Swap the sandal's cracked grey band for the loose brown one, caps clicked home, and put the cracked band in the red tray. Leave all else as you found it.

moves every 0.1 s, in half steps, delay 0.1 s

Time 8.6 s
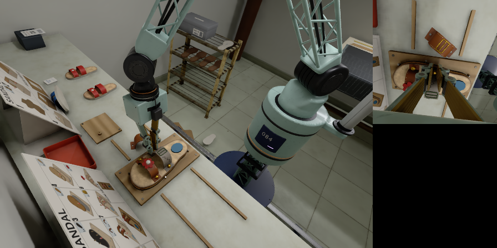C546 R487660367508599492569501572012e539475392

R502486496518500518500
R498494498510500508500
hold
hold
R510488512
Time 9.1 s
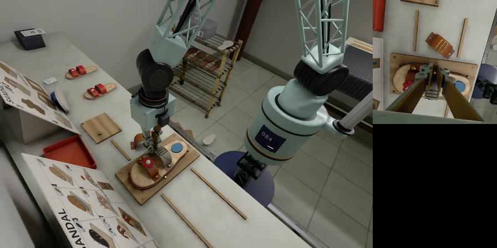C546 R487658367500600500569500572012e544472387

R522478528
R538482554
R550500574
R552518578
R550526570
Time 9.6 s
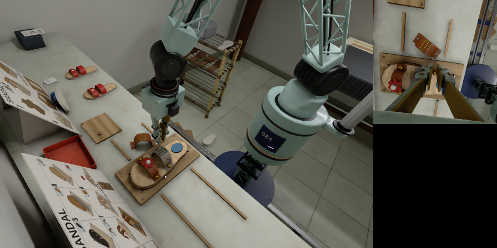C546 R496656379499600499569501572012e548467394

R532538544
R514546520
R502542502
R500530500
R500512500
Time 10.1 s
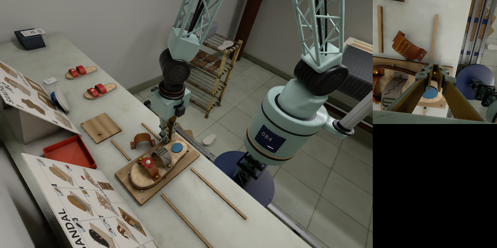C546 R501666387501600500569499572012e542470398

R500504500500500502513
hold
hold
hold
hold
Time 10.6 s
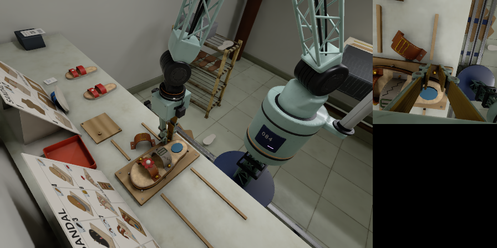C546 R501666387500600500569500572025e541471397

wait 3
R498478500
R498450498
R502420496
R502408490
R508416466
